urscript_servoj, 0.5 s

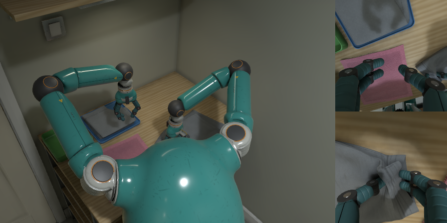R joints 123 62 -104 135 88 -65 -20, 348 -125 817, 0 -1 -100, -45 89 0, 22, tips 0 -17 142, 12 22 144, -12 23 144. L joints 139 53 -99 103 -64 76 -22, 467 59 959, 0 0 -100, -8 -100 0, 26, tips 0 22 145, 12 -21 146, -12 -21 146. Torso joints 395. Base. Camera -436 239 1820, 68 -28 -67, -35 -94 4
servoj([2.1529, 1.0861, -1.8160, 2.3580, 1.5311, -1.1319, -0.3420]) # right
rq_move(210) # right
set_thumb([0.000, -0.017, 0.142]) # right
set_index([0.012, 0.022, 0.144]) # right
set_middle([-0.012, 0.023, 0.144]) # right
servoj([2.4243, 0.9306, -1.7261, 1.8029, -1.1232, 1.3316, -0.3830]) # left
rq_move(202) # left
set_thumb([0.000, 0.022, 0.145]) # left
set_index([0.012, -0.021, 0.146]) # left
set_middle([-0.012, -0.021, 0.146]) # left
set_torso([0.395])
set_base([0.000, 0.000, 0.0000])

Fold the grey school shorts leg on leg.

servoj([2.1468, 1.1015, -1.8208, 2.3567, 1.5257, -1.1307, -0.3588]) # right
rq_move(200) # right
set_thumb([0.000, -0.020, 0.145]) # right
set_index([0.012, 0.022, 0.145]) # right
set_middle([-0.012, 0.023, 0.146]) # right
servoj([2.4239, 0.9292, -1.7261, 1.8007, -1.1229, 1.3323, -0.3838]) # left
set_index([0.012, -0.021, 0.147]) # left
set_middle([-0.012, -0.021, 0.147]) # left
